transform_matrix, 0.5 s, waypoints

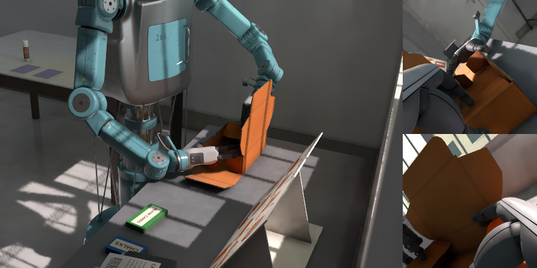R 438 -114 64, -11 98 -14, 97 13 18, 96, tips 15 -20 119, 21 112 122, 4 114 121. L 428 62 63, 5 -27 -96, -18 94 -28, 23, tips 15 -20 125, 15 -73 125, 7 -44 74. Base. Camera 1202 -1305 763, -52 74 -42, 80 59 5
right matrix: -0.197 0.974 -0.111 0.438 0.112 0.135 0.985 -0.114 0.974 0.182 -0.136 0.064; gripper: 0.096; thumb: 0.015 -0.020 0.119; index: 0.021 0.112 0.122; middle: 0.004 0.114 0.121
left matrix: -0.982 -0.183 0.051 0.428 -0.190 0.944 -0.270 0.062 0.001 -0.275 -0.961 0.063; gripper: 0.023; thumb: 0.015 -0.020 0.125; index: 0.015 -0.073 0.125; middle: 0.007 -0.044 0.074
base: 0.000 0.000 0.000

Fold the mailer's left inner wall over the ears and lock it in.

right matrix: -0.180 0.977 -0.115 0.438 0.113 0.137 0.984 -0.114 0.977 0.164 -0.135 0.061; index: 0.022 0.116 0.119; middle: 0.000 0.112 0.121
left matrix: -0.981 -0.190 -0.023 0.428 -0.191 0.978 0.081 0.062 0.007 0.084 -0.996 0.046; gripper: 0.021; index: 0.016 -0.069 0.125
